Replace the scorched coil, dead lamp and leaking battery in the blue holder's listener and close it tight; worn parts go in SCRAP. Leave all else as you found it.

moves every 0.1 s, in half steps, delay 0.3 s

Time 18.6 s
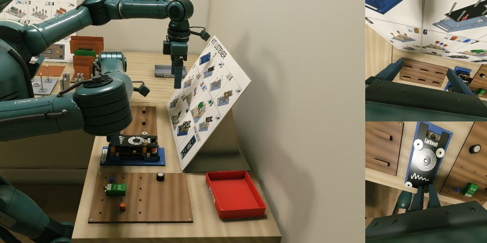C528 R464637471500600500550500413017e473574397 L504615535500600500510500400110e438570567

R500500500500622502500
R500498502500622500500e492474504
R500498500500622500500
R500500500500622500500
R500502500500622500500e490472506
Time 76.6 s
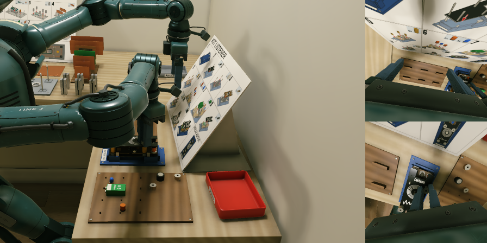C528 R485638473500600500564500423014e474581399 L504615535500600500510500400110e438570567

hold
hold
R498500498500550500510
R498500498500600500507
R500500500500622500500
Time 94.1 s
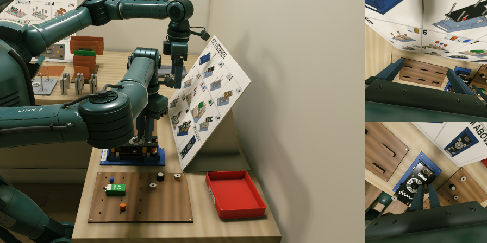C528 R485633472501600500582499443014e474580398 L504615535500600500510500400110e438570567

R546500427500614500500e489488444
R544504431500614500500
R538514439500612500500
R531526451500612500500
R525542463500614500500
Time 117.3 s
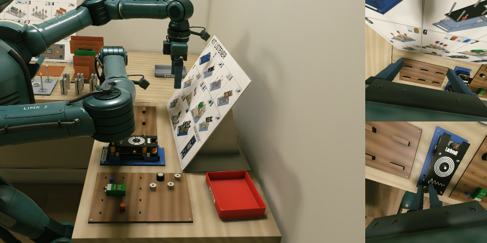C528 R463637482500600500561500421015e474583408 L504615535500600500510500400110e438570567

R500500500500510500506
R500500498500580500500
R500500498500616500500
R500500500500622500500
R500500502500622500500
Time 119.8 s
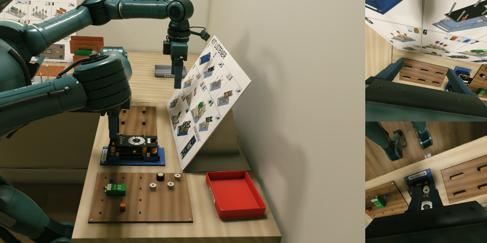C528 R463637481500600500514500599021e470568408 L504615535500600500510500400110e438570567

R500498500500562500490
R500500500500488502500
R500500500500418500500
R500500500500384500500
R500500500500378500500
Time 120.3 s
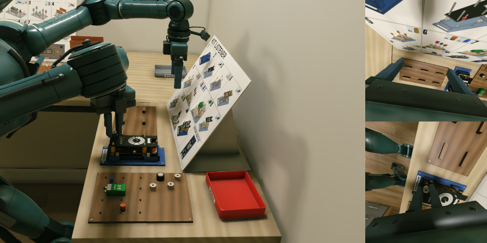C528 R463637481501600500581499559018e468563409 L504615535500600500510500400110e438570567

R500500500500378500495e506520496
R500500500500380500504
R500500500500378500500
R500500500500378500500
R500500500500378500500
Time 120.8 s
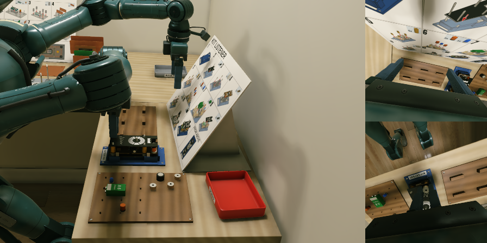C528 R463637482500600500489500599015e470569408 L504615535500600500510500400110e438570567

R500500500500378500500
R500500500502378500500
R500500498502378500500
R500500498500378500500
R500500500500380500500e502510502
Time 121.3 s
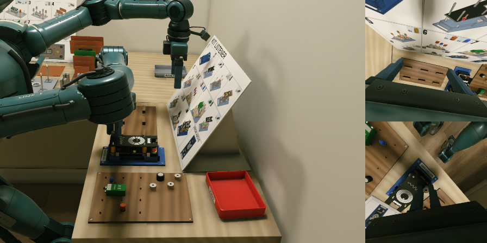C528 R463637482500600500406500534015e472574408 L504615535500600500510500400110e438570567

R500500500500378500500
R500500500500378500500
R500500500500378500500
R500500498500378500500
R500500498500378500500
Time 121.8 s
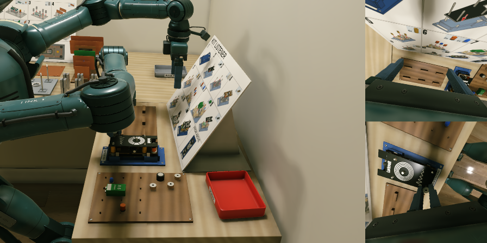C528 R463637482500600500429500430015e473578407 L504615535500600500510500400110e438570567

R500500500500380498500
R500500500500378498500
R500500500500378500500
R500500500500380500500
R500500500500384500500
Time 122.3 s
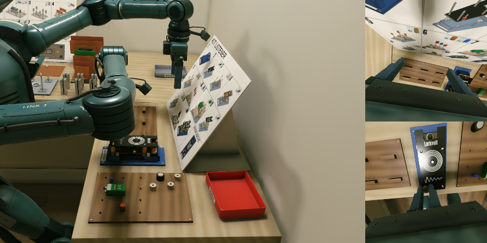C528 R463637482500600500531500405015e473582407 L504615535500600500510500400110e438570567

R500500500500404500500
R500498500500428500500
R500498500500460498500
hold
hold
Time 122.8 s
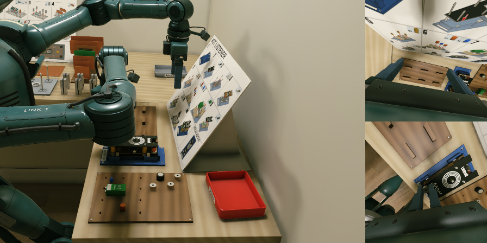C528 R463637482500600500597500474015e474585407 L504615535500600500510500400110e438570567

R502478496500518500500
R506460488500538502500e498472486
R523464463500562502500e499470464
R540482437500580500500
R548496419500590500500
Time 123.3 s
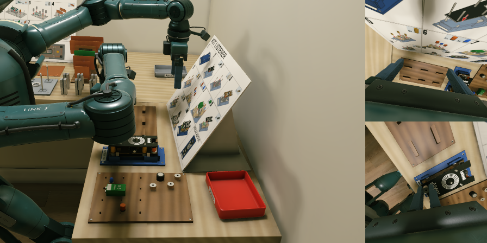C528 R464634481501600500597499477015e474584407 L504615535500600500510500400110e438570567

R552500413500594500500
R554500411498596502500
R552500413498594502500
R552500413500594500500
R554500411500596500500
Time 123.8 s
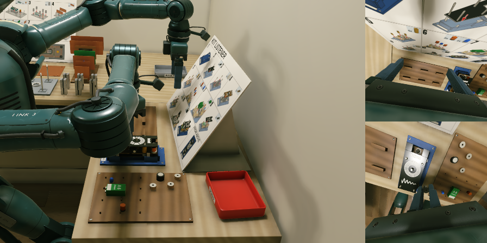C528 R475630463500600500554500416015e473580390 L504615535500600500510500400110e438571567

R552504413500598500500
R550514419498602500500e476500439
R540536435498606500500e481506456
R529558455500606500500
R517572474500592500500
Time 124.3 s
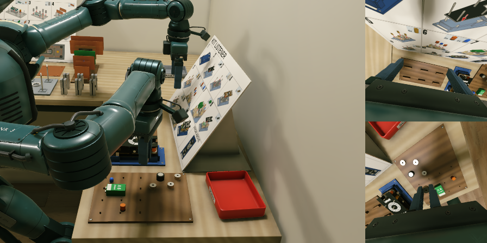C528 R489631439500600500468500405015e468581369 L504615535500600500510500400110e438571567

R506570490500574500500
R500554498500546500500
R500534500500520500500
R500516500500506500500
R500504502
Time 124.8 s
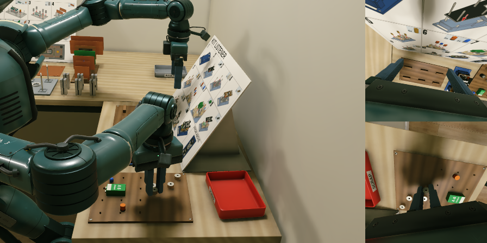C528 R494647431499600500409499459015e465586362 L504615535500600500510500400110e438570567

hold
hold
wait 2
R500500500500500500510
hold
hold
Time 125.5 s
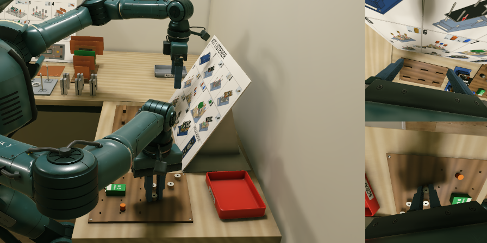C528 R494650431499600500407499463015e465588362 L504615535500600500510500400110e438570567

hold
R500488500500502500500
R500464500500508500500
R500440496500516500500
R496424490500524500500
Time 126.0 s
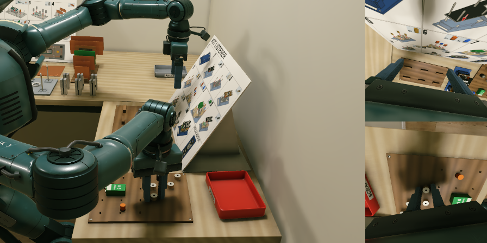C528 R494650431499600500407499463025e465588362 L504615535500600500510500400110e438570567

R493430476500526500500 L490500484500500500460
R489450458500526500500 L475502453
R489478454500522500491e473484461 L462502427
R493504466500518500500 L454504413
R496516482 L450504409
